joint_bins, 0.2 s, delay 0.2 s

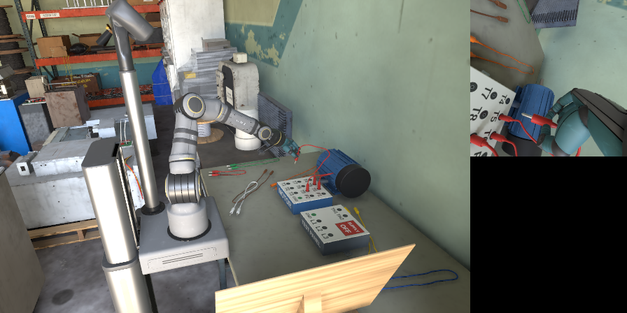R joints -79 30 -56 108 32 1 -58, 551 222 192, 57 -40 -72, 61 79 4, 1, tips 13 28 90, 16 45 91, 6 37 53. Torso joints 586. Base. Camera 38 -936 764, 19 89 -41, 97 -23 -6

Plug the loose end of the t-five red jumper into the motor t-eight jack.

153 134 153 126 118 113 134 0 128 128 128 128 128 128 128 128 128 128 128 128 128
